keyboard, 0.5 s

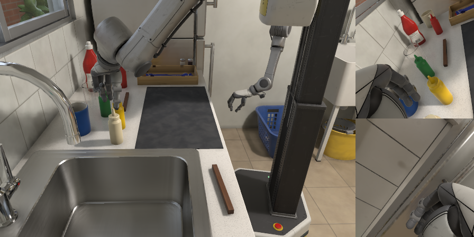R 347 737 1493, -26 97 5, -95 -26 17, 15, tips 16 35 135, 25 66 135, 7 66 135, -11 66 131. L -197 340 746, 0 100 0, 59 0 -81, 53, tips 13 -16 134, 26 -85 136, 7 -86 135, -11 -43 71. Base. Camera 1400, 0 47 88, 100 0 0

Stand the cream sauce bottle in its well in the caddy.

L> f56 w3
